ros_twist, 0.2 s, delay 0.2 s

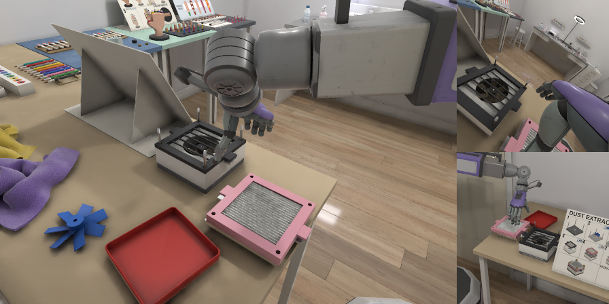R 615 95 899, 14 2 -99, 1 -100 -2, 93, tips 15 -21 116, 21 114 113, 4 115 117, -13 115 113, -28 111 91. Base. Camera 391 517 1216, 40 -71 -58, -85 -52 5

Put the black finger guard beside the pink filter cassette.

twist: {linear: {x: 0.030, y: -0.001, z: 0.008}, angular: {x: -0.05, y: 0.00, z: 1.89}}
gripper: {position: 0.093}
thumb: {thumb_x: 0.000, thumb_y: 0.000, thumb_z: 0.000}
index: {index_x: 0.000, index_y: 0.000, index_z: 0.000}
middle: {middle_x: 0.000, middle_y: 0.000, middle_z: 0.000}
ring: {ring_x: 0.000, ring_y: 0.000, ring_z: 0.000}
little: {little_x: 0.000, little_y: 0.000, little_z: 0.000}
cmd_vel: {linear: {x: 0.000, y: 0.000}, angular: {z: 0.00}}
